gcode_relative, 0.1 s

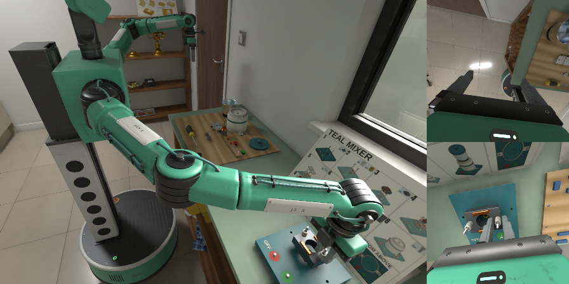R 572 -773 94, 0 0 -100, 1 -100 0, 21. L 553 457 313, 0 0 -100, 0 -100 0, 110. Base. Camera 183 -943 647, 30 77 -57, 94 -35 3

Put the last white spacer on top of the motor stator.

T1 G91 G1 X0.0 Y0.0 Z0.0 A0.0 B0.0 C0.0 S27.9
